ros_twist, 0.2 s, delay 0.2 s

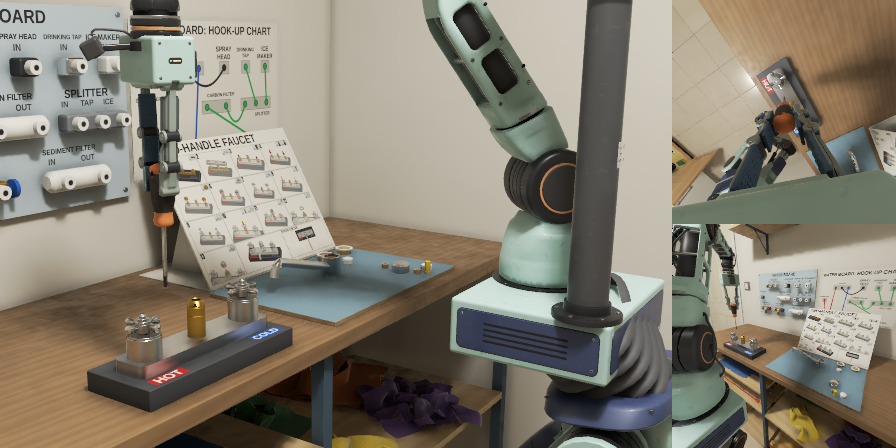R 415 397 286, 0 0 -100, 96 -27 0, 31. Base. Camera -403 1182 467, 55 -81 -21, -82 -57 1

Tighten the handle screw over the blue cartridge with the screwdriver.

twist: {linear: {x: -0.007, y: -0.117, z: -0.001}, angular: {x: 0.02, y: -0.01, z: 1.37}}
gripper: {position: 0.000}
cmd_vel: {linear: {x: 0.000, y: 0.000}, angular: {z: 0.00}}
